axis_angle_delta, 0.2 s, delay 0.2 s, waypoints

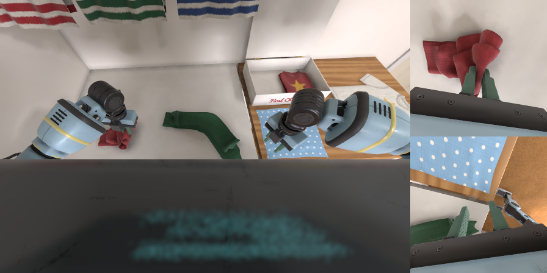R 379 -243 214, 0 0 -100, -84 -54 -1, 40. L 464 321 164, 1 14 -99, -5 -99 -14, 13. Base. Head 0 62. Camera 136 0 728, 47 0 -88, 0 -100 0

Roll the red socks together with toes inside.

right position: 0.0 0.0 0.0; rotation: -0.35 0.06 0.93 0.5
left position: 0.0 0.0 0.8; rotation: -0.99 0.00 0.13 7.6; gripper: 1.0
base: 0.0 0.0 0.0
